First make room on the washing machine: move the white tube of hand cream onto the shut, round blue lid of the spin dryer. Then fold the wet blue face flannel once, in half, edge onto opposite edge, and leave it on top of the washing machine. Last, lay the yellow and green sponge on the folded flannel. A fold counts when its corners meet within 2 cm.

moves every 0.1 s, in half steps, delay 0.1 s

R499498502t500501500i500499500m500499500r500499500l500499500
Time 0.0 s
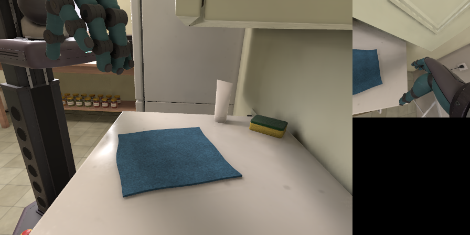C524 R476509318500600500588500452096t515488623i521606624m504606625r487607622l472604602e395423388

R500500511498498499500t500512501i500488501m500488500r500488500l500491505
R503504523496492500500t500512501i500486501l500492504
R509512554491482500500t500514501i500487500m500488500r500489500
R514520587487472501500t500513500i500488500m500488500r500488500l501489503
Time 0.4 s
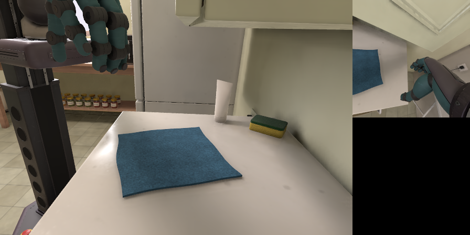C524 R476510321500600498589499455077t515501624i521591625m504594625r487594622l472594607e394422389

R519526614482462501500t500513500i500488500m500488500r500488500l500488502
R522530628480458500500t500505500i500495500m500489500r500489500l500495501
R524532633478456499500t500504500i500496500m500495500r500495500
R523534635480456500500t500503500m500500499r500497500l500498499
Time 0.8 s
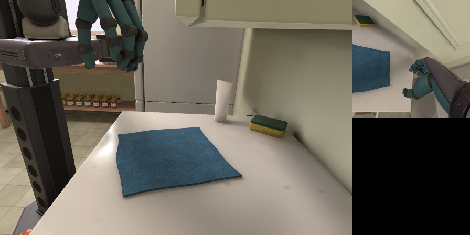C524 R480515339501599488597496475054t515512625i521581625m504581625r488581622l473585610e390419393

R522532632478456499500t501515498i500491499m500498499
R522532632479456502500t500504500i500497500
R522532632479456502500t501513498i500494499m500494500
R522532632479456502500t499493501i500504501m500500501
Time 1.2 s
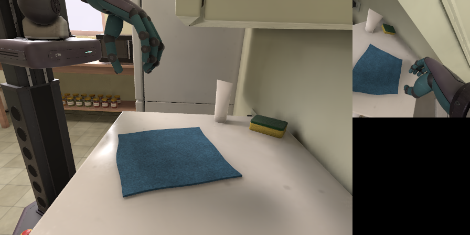C524 R484520359505597477600495500040t516521624i521575625m504578625r488580622l473581609e389417396

R521534634480454500500
R521534634480454500500
R520534632480456500500t500497500i500502500
R520532632478456499500
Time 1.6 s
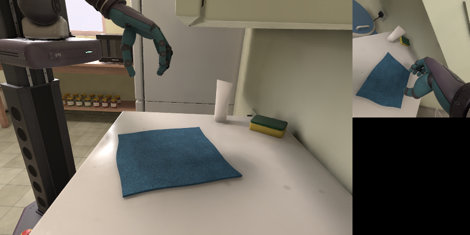C524 R487526380512594468597497525050t515515625i521579626m504579625r488580622l473581609e393415398

R517528615480462500500
R511522588487470501500
R507514553491482500500
hold
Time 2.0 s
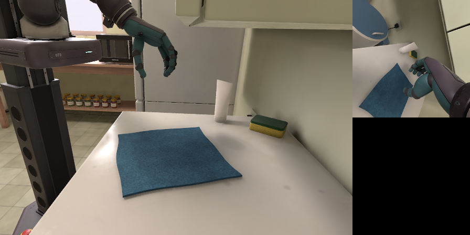C524 R490529395518591462590500543050t515515624i521579626m504579625r488580622l473581609e400414401

R500502511500496500500
hold
hold
hold
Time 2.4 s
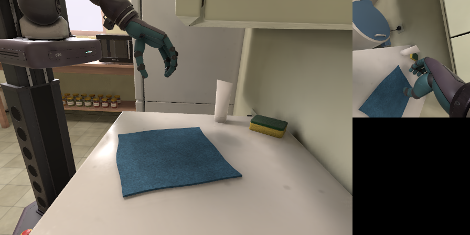C524 R490530397518591462590500544050t515515624i521579626m504579625r488580622l473581609e401414401

hold
hold
R497498501
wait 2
R499502513495498496500
R504506526493496492500
R511514553484494486500
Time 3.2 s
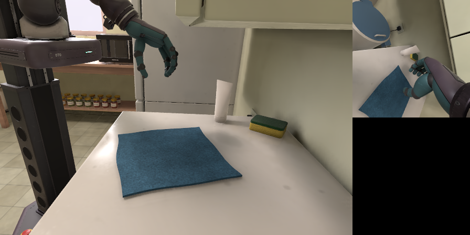C524 R491530397519590462589500545050t515515624i521579626m504579625r488580622l473581609e402413402

R518518576477490479500
R525522592470488474500
R527524596468488473500
R535524592469490475500e616528525
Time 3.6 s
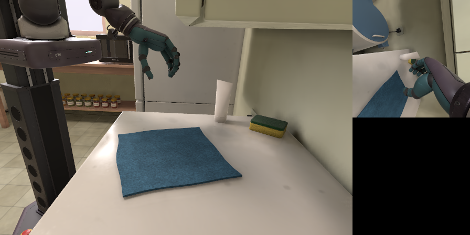C524 R494533409531582453587495550050t515514624i521579626m504579625r488580622l473581609e417412410

R543524589474490480500e614540518
R556522584482494486500
R570520579
R583518574
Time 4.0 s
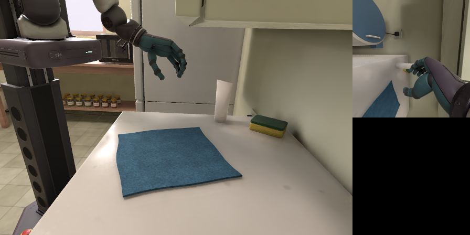C524 R503536422542571444584493554050t515514624i521579626m504579625r488580622l473581609e434418413

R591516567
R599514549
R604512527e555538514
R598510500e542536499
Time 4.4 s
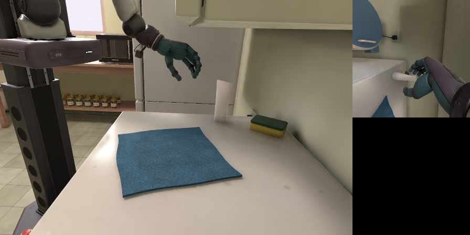C524 R518539432543571443584493554050t515515624i521579626m504579625r488580622l473581609e445424418

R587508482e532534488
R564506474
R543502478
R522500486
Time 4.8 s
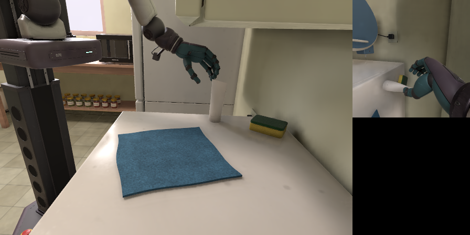C524 R531541430542571444584493554050t515515624i521579626m504579625r488580622l473581609e450428417

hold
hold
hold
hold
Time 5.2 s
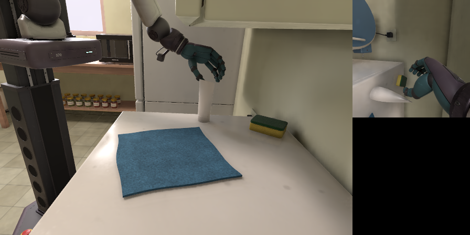C524 R534541429543571444584493555050t515515624i521579626m504579625r488580622l473581609e450429417

R489496506500498500500
R475494511500494500500
R458490516500492500500
R442490511500488500500
R437496494500488500500
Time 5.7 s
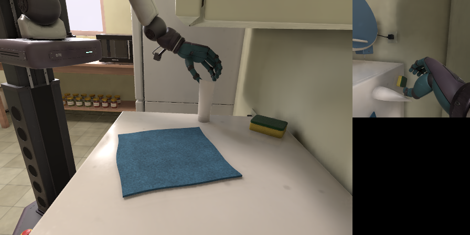C524 R529540431545571445581493558050t515515624i521579626m504579625r488580622l473581609e447427416

R440506473500488500500
R454508466500490500500
R467508472500492500500
R479504484
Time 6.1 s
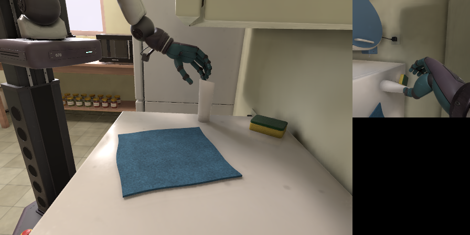C524 R521541427548571448578493563050t515515624i521579626m504579625r488580622l473581609e443426410

hold
hold
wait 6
R504504491t500505500i500495500m500495500r500495500l500495500
R510508483
